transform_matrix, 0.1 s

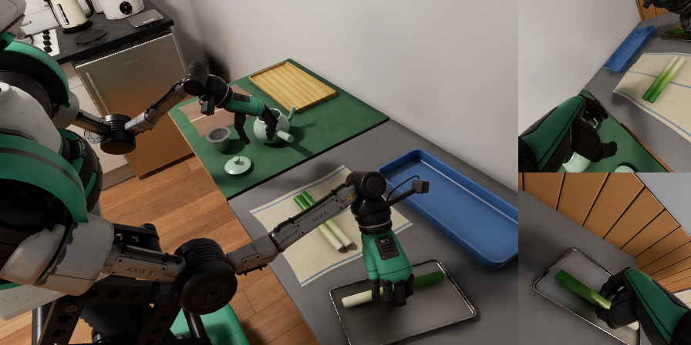R 529 -361 22, 0 -1 -100, -25 -97 1, 17, tips 15 32 124, 21 64 126, 4 65 125, -13 63 122, -28 62 109. L 480 98 144, 3 -1 -100, -94 33 -3, 45, tips 15 -17 125, 21 -77 125, 4 -77 125, -12 -77 122, -28 -79 109. Base. Camera 234 -616 692, 23 71 -66, 88 -44 -17
right matrix: 0.967 -0.253 -0.003 0.529 -0.253 -0.967 -0.007 -0.361 -0.002 0.007 -1.000 0.022; gripper: 0.017; thumb: 0.015 0.032 0.124; index: 0.021 0.064 0.126; middle: 0.004 0.065 0.125; ring: -0.013 0.063 0.122; little: -0.028 0.062 0.109
left matrix: -0.335 -0.942 0.034 0.480 -0.942 0.335 -0.009 0.098 -0.003 -0.035 -0.999 0.144; gripper: 0.045; thumb: 0.015 -0.017 0.125; index: 0.021 -0.077 0.125; middle: 0.004 -0.077 0.125; ring: -0.012 -0.077 0.122; little: -0.028 -0.079 0.109
base: 0.000 0.000 0.000

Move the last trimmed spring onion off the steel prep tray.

right matrix: 0.968 -0.253 -0.005 0.529 -0.253 -0.968 -0.005 -0.360 -0.004 0.006 -1.000 0.036; gripper: 0.010; thumb: 0.016 0.037 0.123; index: 0.021 0.061 0.124; middle: 0.004 0.064 0.125; ring: -0.013 0.062 0.122
left matrix: -0.335 -0.942 0.033 0.480 -0.942 0.335 -0.009 0.098 -0.003 -0.034 -0.999 0.144; index: 0.021 -0.076 0.126; ring: -0.012 -0.078 0.122
